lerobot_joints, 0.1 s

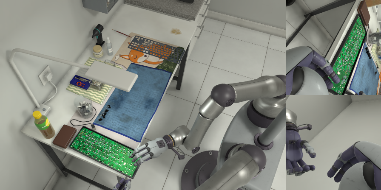R joints -57 82 93 -3 -74 -17, 419 411 78, 48 70 -52, 17 51 84, 27, tips 16 30 137, 24 74 138, 6 73 137, -14 75 134. L joints 66 48 80 -136 -81 166, 411 519 87, 14 -99 4, -64 -7 76, 22, tips 17 -32 137, 24 -71 138, 6 -71 138, -14 -72 134. Camera 177 759 1193, 31 -49 -81, -85 -53 0
{"right_j1.pos": -57.3, "right_j2.pos": 82.4, "right_j3.pos": 93.3, "right_j4.pos": -2.6, "right_j5.pos": -73.5, "right_j6.pos": -17.0, "right_grip.pos": 26, "right_thumb_x.pos": 16.3, "right_thumb_y.pos": 29.8, "right_thumb_z.pos": 137.0, "right_index_x.pos": 24.5, "right_index_y.pos": 73.7, "right_index_z.pos": 137.6, "right_middle_x.pos": 5.5, "right_middle_y.pos": 73.5, "right_middle_z.pos": 137.4, "right_ring_x.pos": -13.9, "right_ring_y.pos": 74.5, "right_ring_z.pos": 134.2, "left_j1.pos": 66.3, "left_j2.pos": 48.3, "left_j3.pos": 79.7, "left_j4.pos": -136.2, "left_j5.pos": -80.5, "left_j6.pos": 166.5, "left_grip.pos": 21, "left_thumb_x.pos": 16.9, "left_thumb_y.pos": -32.2, "left_thumb_z.pos": 137.2, "left_index_x.pos": 24.3, "left_index_y.pos": -71.3, "left_index_z.pos": 137.7, "left_middle_x.pos": 5.5, "left_middle_y.pos": -70.6, "left_middle_z.pos": 137.6, "left_ring_x.pos": -13.6, "left_ring_y.pos": -71.9, "left_ring_z.pos": 134.2}

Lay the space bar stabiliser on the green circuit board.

{"right_j1.pos": -57.3, "right_j2.pos": 82.8, "right_j3.pos": 92.7, "right_j4.pos": -1.5, "right_j5.pos": -71.2, "right_j6.pos": -13.9, "right_grip.pos": 26, "right_thumb_x.pos": 16.3, "right_thumb_y.pos": 28.8, "right_thumb_z.pos": 137.0, "right_index_x.pos": 24.3, "right_index_y.pos": 73.6, "right_index_z.pos": 137.6, "right_middle_x.pos": 5.5, "right_middle_y.pos": 73.7, "right_middle_z.pos": 137.4, "right_ring_x.pos": -13.6, "right_ring_y.pos": 73.8, "right_ring_z.pos": 134.1, "left_j1.pos": 66.6, "left_j2.pos": 48.2, "left_j3.pos": 79.5, "left_j4.pos": -135.3, "left_j5.pos": -81.5, "left_j6.pos": 165.1, "left_grip.pos": 21, "left_thumb_x.pos": 16.8, "left_thumb_y.pos": -32.3, "left_thumb_z.pos": 137.2, "left_index_x.pos": 24.1, "left_index_y.pos": -71.1, "left_index_z.pos": 137.7, "left_middle_x.pos": 5.5, "left_middle_y.pos": -70.6, "left_middle_z.pos": 137.5, "left_ring_x.pos": -13.8, "left_ring_y.pos": -72.0, "left_ring_z.pos": 134.2}
